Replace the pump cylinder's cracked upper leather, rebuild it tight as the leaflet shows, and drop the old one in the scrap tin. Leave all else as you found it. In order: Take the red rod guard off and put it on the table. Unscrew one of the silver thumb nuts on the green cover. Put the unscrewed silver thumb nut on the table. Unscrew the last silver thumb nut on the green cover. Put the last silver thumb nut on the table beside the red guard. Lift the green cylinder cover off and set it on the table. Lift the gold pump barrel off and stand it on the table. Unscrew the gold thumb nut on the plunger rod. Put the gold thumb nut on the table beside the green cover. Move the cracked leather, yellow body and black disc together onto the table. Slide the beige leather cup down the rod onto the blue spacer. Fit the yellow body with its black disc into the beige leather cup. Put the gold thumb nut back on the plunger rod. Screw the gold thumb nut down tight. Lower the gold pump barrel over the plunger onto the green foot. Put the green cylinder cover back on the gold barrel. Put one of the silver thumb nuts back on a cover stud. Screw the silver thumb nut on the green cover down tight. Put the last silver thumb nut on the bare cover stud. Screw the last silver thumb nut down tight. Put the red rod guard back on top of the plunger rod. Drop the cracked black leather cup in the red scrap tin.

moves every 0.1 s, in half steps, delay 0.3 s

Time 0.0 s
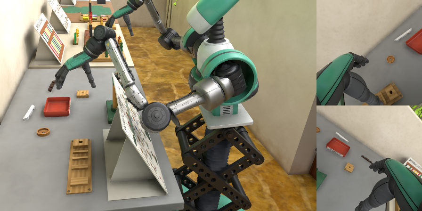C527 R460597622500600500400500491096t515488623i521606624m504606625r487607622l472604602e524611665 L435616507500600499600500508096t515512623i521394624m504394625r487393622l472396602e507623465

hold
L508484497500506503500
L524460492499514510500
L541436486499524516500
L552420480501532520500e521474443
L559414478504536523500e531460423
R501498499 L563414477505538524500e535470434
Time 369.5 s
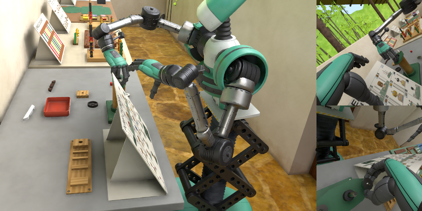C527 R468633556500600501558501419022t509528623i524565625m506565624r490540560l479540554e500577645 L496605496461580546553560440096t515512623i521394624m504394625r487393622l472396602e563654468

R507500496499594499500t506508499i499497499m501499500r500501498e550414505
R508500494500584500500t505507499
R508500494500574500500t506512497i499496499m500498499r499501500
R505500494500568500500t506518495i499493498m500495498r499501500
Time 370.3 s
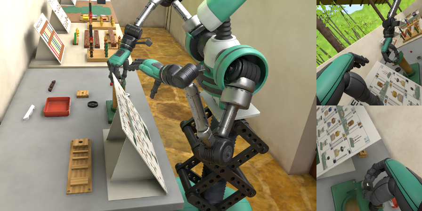C527 R468632557501600499433500426025t513526624i523566625m506566625r490542557l478541551e521543640 L496605496461580546553560440096t515512623i521394624m504394625r487393622l472396602e563654468

R501502496501592501500t507527491i499487496e462520467
R501500496501606499500t507525491i499488496e439542460
R501500496501614499500t507524492m500491496e437548444
R500500497503610500500t506521493i499489497m500492497
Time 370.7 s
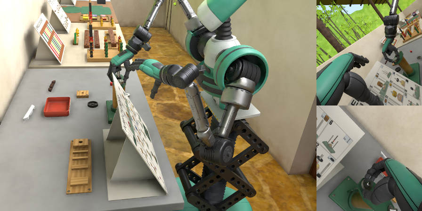C527 R469632557501600499403500474023t513528624i523566625m505566625r490543556l478541551e520541631 L496605496460580546553560440096t515512623i521394624m504394625r487393622l472396602e564654468

R501500496503572500500t506520494i498490497
Rt505520494i498491498m500493498
hold
R500500497500500500500i499489497
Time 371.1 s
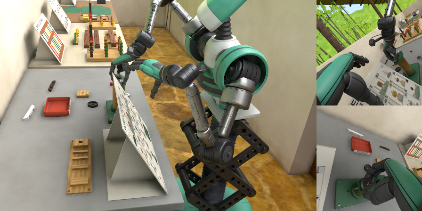C527 R469632557500600499413500550024t514527624i524566625m506566624r490543556l478541551e511548619 L496605496460580546553560440096t515512623i521394624m504394625r487393622l472396602e563654468

R500500497t503516496i499491498m500493498
R500500497500498500500t501506499i500497499m500497499
R500500497500490500500t500499500i500501500m500501500
R499500499500452500500t500499500i500501500
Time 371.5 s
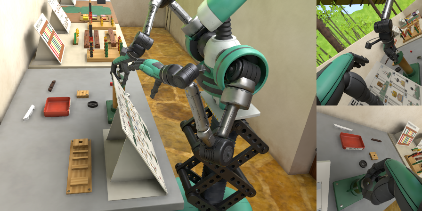C527 R469632557500600500416500555024t515528624i523567625m506566625r490543556l478541551e511548618 L496605496460580546553560440096t515512623i521394624m504394625r487393622l472396602e563654468

R500500497499410499500t500498500i500502500m500502500
R501500499497388500500t500498500i500502500m500502500e494538620
R501498501499386501500t500496500i500504500m500503500
R501498501497394503500t500497500i500501500m500503500
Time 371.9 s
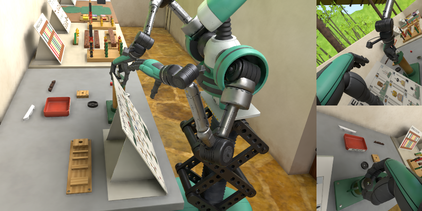C527 R469632556501600500405500532028t514526624i523569625m505568625r490543556l478541551e511549628 L496605496460580546553561440096t515512623i521394624m504394625r487393622l472396602e563654468

R500500500499402501500t500497500r500499501l500500501e507546580
R500500500499408501500i500499500r500498503
R500498500497412500500t501499500i500501500m501500500r500497504l500498505e492570555
R499500501497414500500r500499506l500499503e477600545
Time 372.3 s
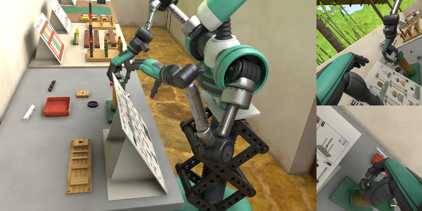C527 R469632556501600500411501453034t514522624i523572625m505572625r490543556l478541551e511559649 L496605496460580546553560440096t515512623i521394624m504394625r487393622l472396602e563654468

R497500503497412500500r500499505e470612526
R499500504499408499500r500499503l501499503e466610501
R500500503499404499500r500500502e464596477
R501502501499396499500r500500502l501499503
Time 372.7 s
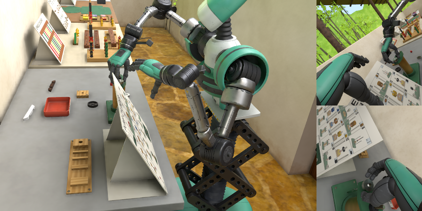C527 R469632556500600500459500409036t515521624i523572625m506572625r490540562l478540555e507578658 L496605496460580546553560440096t515512623i521394624m504394625r487393622l472396602e563655468

R501500501499388499500
R503500500499384499500r500500501l500500502
R503500500500384500500r500500501e461504398
R501500499500384500500e470488392
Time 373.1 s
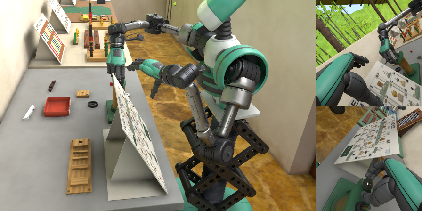C527 R469632557500600500531500405036t515521624i523572625m506572625r490540565l479539558e499593649 L496605496460580546553560440096t515512623i521394624m504394625r487393622l472396602e564654468

R501498499500384500500
R503500497501384501500e490476394
R503500497501384501500e501440400
R503498497501388501500e517408412
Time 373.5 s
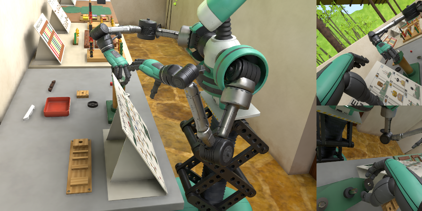C527 R469633557500600498593500462036t515521624i523572625m506572625r490540566l479539560e492593627 L496605496460580546553560440096t515512623i521394624m504394625r487393622l472396602e563654468

R503498500503402503500e525410427 Le501502501
R500496503504440501500e517446458
R500496503503478500500
hold
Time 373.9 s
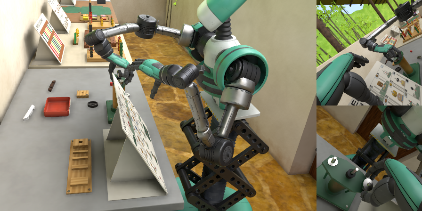C527 R469633556500600498590500543036t515521624i523572625m506572625r490540566l479539560e495578609 L496605496460580546553560440096t515512623i521394624m504394625r487393622l472396602e563654468

hold
hold
hold
R501500499500502500500t500505500i501496500m500495500
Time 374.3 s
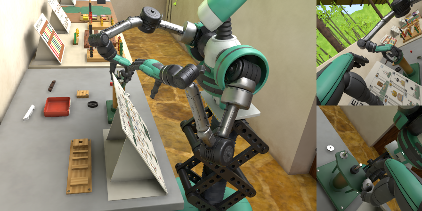C527 R469632557500600500581500559036t515521624i523572625m506572625r490540566l479539560e496575607 L496605496461580546553560440096t515512623i521394624m504394625r487393622l472396602e564654468

R500500500500506500500
R500500500500508500500i500496500m500495500
R501500501500514500500t500501500i499500500m500499500
R501500501500552500500t501511497i499496499m500496498r500500499l500500499e497498524
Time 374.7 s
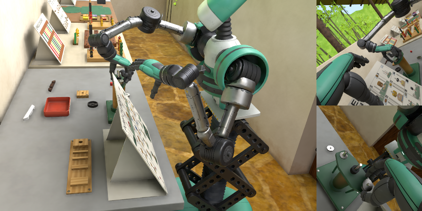C527 R469632556500600500582500558032t515523624i524570625m506570625r490540566l479539560e495576607 L496605496460580546553560440096t515512623i521394624m504394625r487393622l472396602e564654468

R501498501500592500500t503527491i499488496m499489495r500500497l501500497
R500498503501610499500t506541482i498481494m499482492e495500572
R502498504500614497500t507543479i498481493m499481491r500500497l501501497e499512598
R504496504500616497500t508543479i497480493m499480491r500500497l501501497e504532619
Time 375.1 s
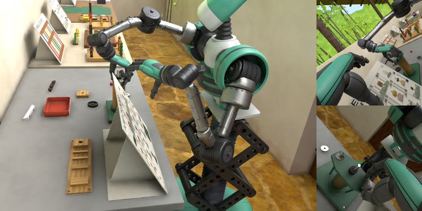C527 R469633556500600500594500533026t513525624i523567625m506566624r490540566l478539559e495576612 L496605496460580546553560440096t515512623i521394624m504394625r487393622l472396602e564654468

R504496504499616499500t510541481m499481492r500500497
R504496501500616500500t511536485i497484495m500484494r500500497l500500498
R504496501500616500500t511528490i498487496m501488495r500500497l500500498e541480599
R506498500499616499500t510520494i499491498m501492497l500500498
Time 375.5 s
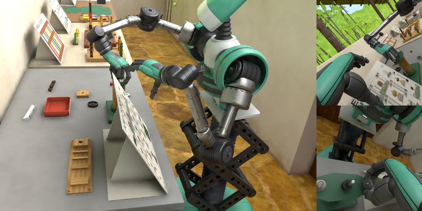C527 R469633556500600500587500451021t509528623i524565624m505564624r490540562l479540555e496580634 L496605496461580546553560440096t515512623i521394624m504394625r487393622l472396602e564654468

R506498500499612499500t509514497i499494499m500494498r500501497l500501498e552450565
R507498498499602499500t507511498i499496499m500496499
R508498497499592499500t505508498i499497499m500498499l500501499e547420508
R507500496500584500500t504505499i499498499m501499499r500502499l500501499e547404479
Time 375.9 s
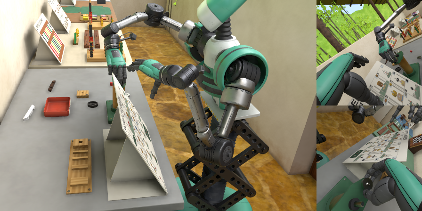C527 R468633556500600500519500402023t512527624i524566625m506564624r490540558l479540553e505573652 L496605496461580546553560440096t515512623i521394624m504394625r487393622l472396602e563654468

R508500494501576499500t505508498i499497499m501498499r499502500l500501500e549392450
R508500494501572499500t505515496i499494498m500495498l500500501
R507500496501570501500t507527492i499489497m499489496r500500501e556400408
R506500497501572501500t508539484i498483495m499483493e543432419
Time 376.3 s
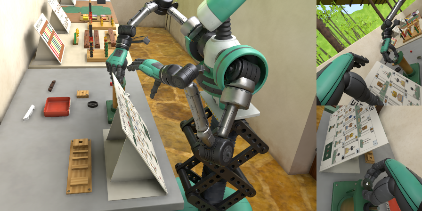C527 R468633557500600500454500411025t513525624i523566625m506565624r490542556l478541551e515554649 L496605496461580546553560440096t515512623i521394624m504394625r487393622l472396602e563654468

R504500496500576500500t509539483i498482494m500482492r500501499l500500499e515470446
R503500494500580500500t508537484i498481493m500481492e488500464
R501500496503592500500t508533487i499483494m500483493e459524467
R501500496503606500500t508527490i499486496m499487495e436544460
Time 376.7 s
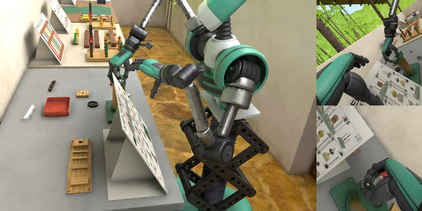C527 R469633557501600500415500447023t513528624i523566625m505565624r490542557l478541552e523540634 L496605496461580546553560440096t515512623i521394624m504394625r487393622l472396602e563654468

R501500496501614499500t507521493i499490497m499490496e439546440
R501500496501608499500t506516496i498492498m500492498r500500499l500501500
R501500496503568500500t505512497i499494498m500494498
Rt505510498i499495499m500495499
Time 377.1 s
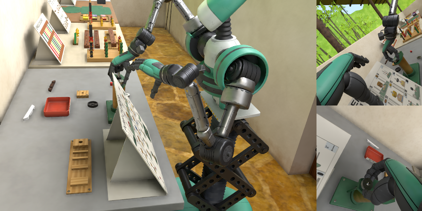C527 R469632557500600499401500517023t513527624i524566625m506565625r490543556l478541551e512547626 L496604496460580545553560440096t515512623i521394624m504394625r487393622l472396602e564654468

Rt505509498i499496499m500496499l501500500
Rt505513497i499493499m500493498
Rt503512497
Rt501504499i500498499m500498499l499500500
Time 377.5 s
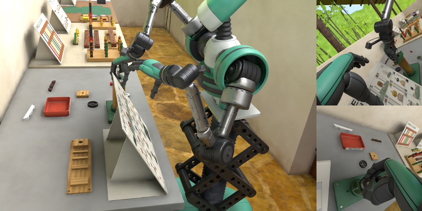C527 R469632557500600500416500554025t514526624i523567625m506566625r490543556l478542551e511548618 L496605496460580546553560440096t515512623i521394624m504394625r487393622l472396602e563654468

Rt500499500i500501500m500501500
Rt500498500i500502500m500502500
Rt500498500i500502500m500502500
Rt500498500i500502500m500502500
Rt500495500i500505500m500506500r500499502l501500501
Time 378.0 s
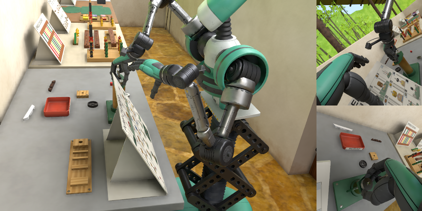C527 R469632557500600500416500554027t514525624i523568625m506567625r490543555l477542551e511548618 L496605496460580546553560440096t515512623i521394624m504394625r487393622l472396602e563654468

Rt501492500i500508500m500510500r500499504l501499502
Ri500506500m500508500l502498505
Rm500504500r500498506l501499503
Rr500500504l501499505
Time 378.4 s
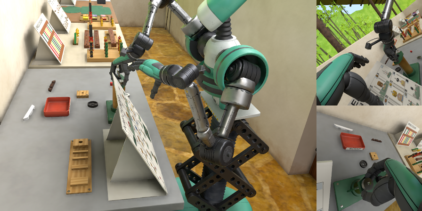C527 R469633556500600500416500554036t514521624i523572625m506572625r490542557l477542551e511548618 L496605496460580546553560440096t515512623i521394624m504394625r487393622l472396602e563654468

Rr500501504l500499504
Rr500500502
Rr500500502
R501494501r500499501l501500501
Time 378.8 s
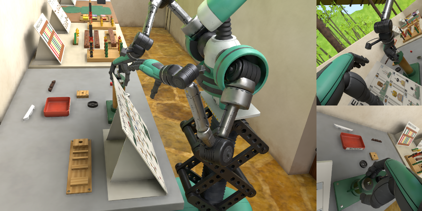C527 R469633556500600500416500554046t515516624i523577625m506578625r490541563l479540557e511548618 L496605496460580546553560440096t515512623i521394624m504394625r487393622l472396602e563654468

R501470501r500499501
R502446504500496500500r500499501
R501434523500476500500e513492565
R502436548500452500500e515508613
